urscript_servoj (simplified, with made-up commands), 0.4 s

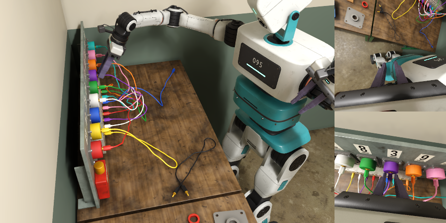R joints 90 65 -75 89 70 -81 41, 600 -452 217, 49 -15 -86, -30 -95 -1, 28. L joints 133 86 -69 138 154 -101 77, 164 221 339, 3 -41 -91, 4 -91 41, 28. Torso joints 385. Base. Camera 896 660 953, -37 -66 -65, -87 49 0
right: servoj([1.5693, 1.1269, -1.3138, 1.5468, 1.2169, -1.4146, 0.7107])
right: rq_move(199)
left: servoj([2.3227, 1.5050, -1.1969, 2.4114, 2.6844, -1.7617, 1.3435])
left: rq_move(198)
set_torso([0.385])
set_base([0.000, 0.000, 0.0000])

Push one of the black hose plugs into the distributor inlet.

right: servoj([1.6007, 1.1401, -1.2918, 1.5882, 1.2307, -1.4724, 0.7240])
left: servoj([2.3233, 1.5063, -1.1964, 2.4117, 2.6851, -1.7622, 1.3434])
set_base([0.000, 0.000, -0.0001])
